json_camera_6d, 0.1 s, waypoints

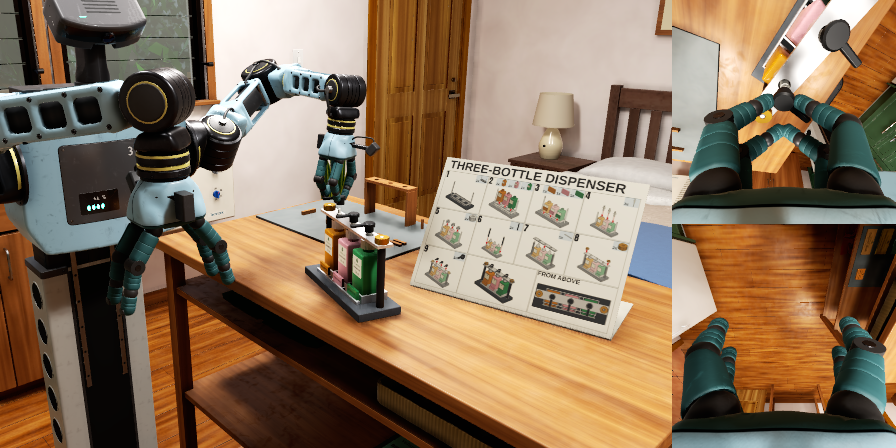R -198 72 749, -1 95 31, 74 -20 64, 112, tips 19 -66 131, 19 66 131, -19 66 131, -19 -66 131. L -6 -66 1339, -11 95 30, -46 22 -86, 17, tips 18 16 130, 19 -17 130, -19 -6 127, -19 5 127. Base. Camera 548, 1 -95 -31
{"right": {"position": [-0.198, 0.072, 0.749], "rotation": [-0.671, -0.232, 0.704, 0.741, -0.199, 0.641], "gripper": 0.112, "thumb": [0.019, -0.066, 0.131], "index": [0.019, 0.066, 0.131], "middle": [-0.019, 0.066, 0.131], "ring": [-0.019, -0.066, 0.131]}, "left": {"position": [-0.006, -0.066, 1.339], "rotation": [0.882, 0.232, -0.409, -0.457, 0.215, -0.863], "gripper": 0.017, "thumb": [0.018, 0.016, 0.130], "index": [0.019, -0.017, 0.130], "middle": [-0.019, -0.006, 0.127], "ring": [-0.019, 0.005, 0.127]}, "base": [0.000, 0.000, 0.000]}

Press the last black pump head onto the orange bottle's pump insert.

{"right": {"position": [-0.198, 0.072, 0.749], "rotation": [-0.671, -0.231, 0.704, 0.741, -0.201, 0.641], "gripper": 0.112, "thumb": [0.019, -0.066, 0.131], "index": [0.019, 0.066, 0.131], "middle": [-0.019, 0.066, 0.131], "ring": [-0.019, -0.066, 0.131]}, "left": {"position": [-0.007, -0.063, 1.337], "rotation": [0.877, 0.233, -0.421, -0.467, 0.200, -0.861], "gripper": 0.002, "thumb": [0.018, -0.004, 0.120], "index": [0.019, 0.015, 0.112], "middle": [-0.019, 0.016, 0.113], "ring": [-0.019, -0.017, 0.113]}, "base": [0.000, 0.000, 0.000]}
